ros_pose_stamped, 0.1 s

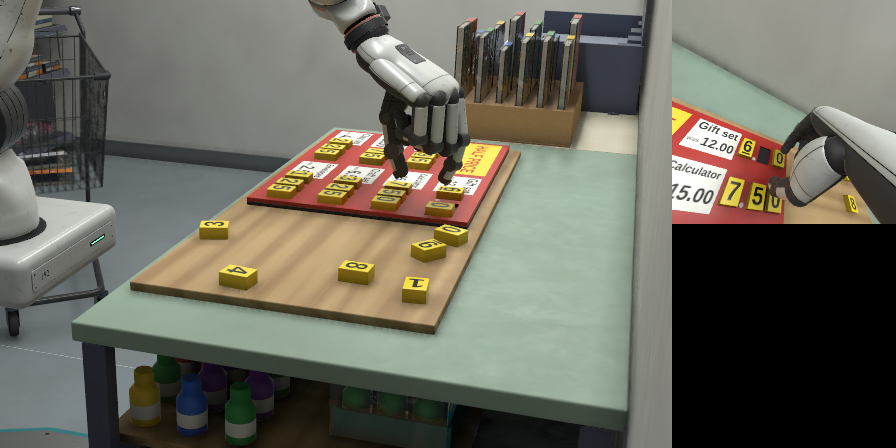R 723 93 943, 3 0 -100, 96 -27 3, 29, tips 21 32 177, 22 101 178, 9 62 105, -14 57 94, -30 56 85. Base. Camera 949 -1244 1319, -24 91 -33, 96 26 2
pose: {position: {x: 0.7227, y: 0.0926, z: 0.9428}, orientation: {x: 0.796, y: 0.606, z: 0.012, w: 0.010}}
gripper: {position: 0.0288}
thumb: {thumb_x: 0.0209, thumb_y: 0.0315, thumb_z: 0.1767}
index: {index_x: 0.0217, index_y: 0.1015, index_z: 0.1780}
middle: {middle_x: 0.0087, middle_y: 0.0617, middle_z: 0.1052}
ring: {ring_x: -0.0141, ring_y: 0.0573, ring_z: 0.0940}
little: {little_x: -0.0301, little_y: 0.0556, little_z: 0.0846}
base: {forward: 0.0000, left: 0.0000, turn_left: 0.000}

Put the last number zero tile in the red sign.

pose: {position: {x: 0.7522, y: 0.0420, z: 0.9370}, orientation: {x: 0.815, y: 0.579, z: 0.012, w: 0.015}}
gripper: {position: 0.0286}
thumb: {thumb_x: 0.0211, thumb_y: 0.0319, thumb_z: 0.1768}
index: {index_x: 0.0214, index_y: 0.1007, index_z: 0.1779}
middle: {middle_x: 0.0088, middle_y: 0.0621, middle_z: 0.1049}
ring: {ring_x: -0.0142, ring_y: 0.0571, ring_z: 0.0934}
little: {little_x: -0.0298, little_y: 0.0557, little_z: 0.0851}
base: {forward: -0.0001, left: 0.0000, turn_left: 0.000}
